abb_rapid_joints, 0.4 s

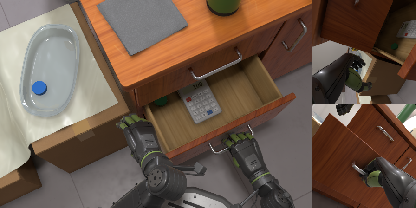R joints 0 25 -45 94 -42 2 59, 392 5 396, 45 46 -77, 53 55 64, 0, tips 14 48 122, 22 52 126, 4 47 123, -12 44 120, -27 56 109. L joints -14 13 -31 142 129 106 -153, 282 253 538, -4 46 -89, -90 -41 -17, 57, tips 15 -11 124, 21 -83 125, 4 -83 125, -12 -83 122, -28 -85 109. Torso joints 104. Camera 107 124 1485, 29 11 -95, 33 -94 -1
T_ROB_R: MoveAbsJ [-0.3,24.9,-45.2,93.7,-42.2,2.1,59.1], vmax, fine, tool0;
T_ROB_R: g_MoveTo 0.0;
T_ROB_R: Set_thumb [14.2,47.9,122.1];
T_ROB_R: Set_index [21.8,51.5,125.5];
T_ROB_R: Set_middle [4.2,47.5,123.4];
T_ROB_R: Set_ring [-11.8,43.6,119.9];
T_ROB_R: Set_little [-27.2,55.5,108.6];
T_ROB_L: MoveAbsJ [-14.2,12.6,-30.6,142.0,128.6,106.1,-152.6], vmax, fine, tool0;
T_ROB_L: g_MoveTo 57.4;
T_ROB_L: Set_thumb [15.3,-10.7,124.4];
T_ROB_L: Set_index [21.0,-83.2,125.2];
T_ROB_L: Set_middle [4.1,-82.9,125.1];
T_ROB_L: Set_ring [-12.4,-83.4,121.7];
T_ROB_L: Set_little [-27.7,-85.2,109.4];
Set_torso [104.3];

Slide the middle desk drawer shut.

T_ROB_R: MoveAbsJ [16.0,14.1,-53.9,78.8,-38.6,-2.7,60.7], vmax, fine, tool0;
T_ROB_R: Set_thumb [19.0,74.3,107.6];
T_ROB_R: Set_index [19.3,34.1,117.3];
T_ROB_R: Set_middle [4.7,42.5,120.9];
T_ROB_R: Set_ring [-11.8,43.4,120.1];
T_ROB_R: Set_little [-27.8,56.1,108.4];
T_ROB_L: MoveAbsJ [-14.3,12.7,-30.6,142.1,128.6,106.0,-152.5], vmax, fine, tool0;
T_ROB_L: Set_thumb [15.4,-10.4,124.3];
T_ROB_L: Set_index [21.0,-82.9,125.2];
T_ROB_L: Set_middle [4.1,-82.5,125.0];
T_ROB_L: Set_ring [-12.4,-83.6,121.7];
